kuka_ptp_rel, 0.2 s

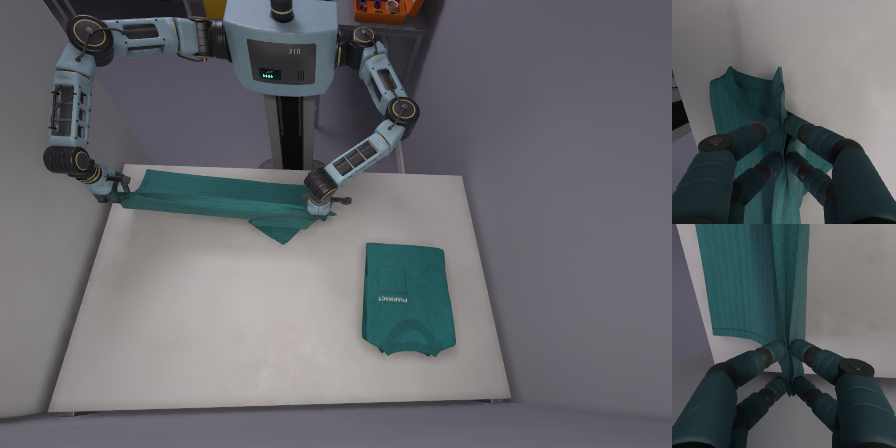R joints -54 121 27 73 119 -79 3, 454 -491 144, -20 1 -98, 98 -6 -20, 1, tips 18 -5 131, 19 12 132, -19 14 131, -19 -3 131. L joints 86 27 -92 79 -85 93 48, 496 117 136, -19 1 -98, 98 -7 -19, 0, tips 19 7 132, 19 -10 132, -19 -8 132, -19 8 132. Torso joints 709. Base. Camera 984 83 1056, -43 9 -90, 2 100 9

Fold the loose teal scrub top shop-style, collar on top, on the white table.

R: PTP_REL {A1 4.41, A2 -2.39, A3 -1.35, A4 3.43, A5 -2.12, A6 -1.47, A7 1.04}
R: GRIP(0.0)
L: PTP_REL {A1 1.21, A2 2.56, A3 0.79, A4 5.19, A5 0.76, A6 0.75, A7 3.13}
L: GRIP(0.0)
